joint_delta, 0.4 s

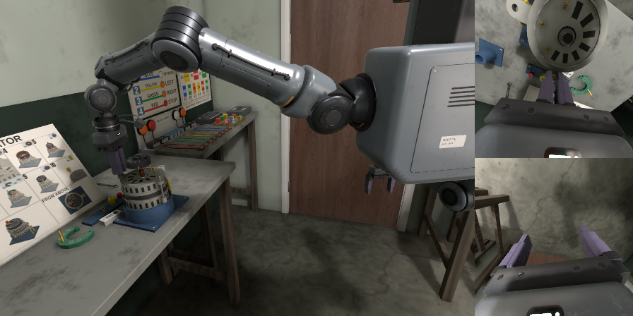R joints 8 -1 -6 91 2 -99 4, 480 -203 645, 0 0 -100, 0 100 0, 94. L joints 16 121 -51 70 -70 39 139, 175 803 988, 0 0 -100, -99 16 0, 10. Torso joints 316. Base. Camera -547 474 1288, 92 -3 -38, -6 -100 -7

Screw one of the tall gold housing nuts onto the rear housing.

R500500500500500500500500 L471519483516552530312490
